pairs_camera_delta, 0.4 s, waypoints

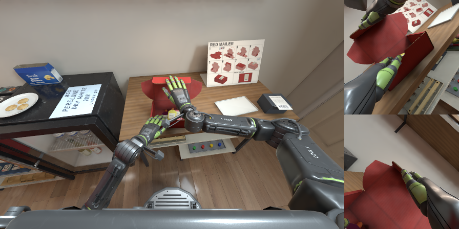R 8 -82 602, -15 -6 99, -27 -96 -10, 29, tips 56 104 75, 27 142 98, 4 154 102, -17 144 98, -40 122 86. L -72 112 599, 15 39 91, -30 89 -34, 29, tips 55 -104 74, 26 -142 97, 4 -153 102, -18 -145 97, -39 -123 84. Base. Head 0 50. Camera 1376, 0 -64 -77

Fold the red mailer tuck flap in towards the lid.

R: position x=+1 y=+10 z=+33 rotation rx=+1.8 ry=+0.4 rz=+0.2 grip=-2 thumb thumb_x=+0 thumb_y=+0 thumb_z=+0 index index_x=+0 index_y=-3 index_z=+3 middle middle_x=+0 middle_y=+1 middle_z=-2 ring ring_x=+0 ring_y=+0 ring_z=+0 little little_x=-1 little_y=+0 little_z=+0 | L: position x=-1 y=+6 z=+4 rotation rx=-1.9 ry=+0.1 rz=-0.4 grip=-1 thumb thumb_x=+0 thumb_y=+0 thumb_z=+0 index index_x=+1 index_y=+2 index_z=+2 middle middle_x=+0 middle_y=+0 middle_z=+0 ring ring_x=+0 ring_y=+0 ring_z=+0 little little_x=-2 little_y=+10 little_z=+9 | base forward=+0 left=+0 turn_left=+0.0
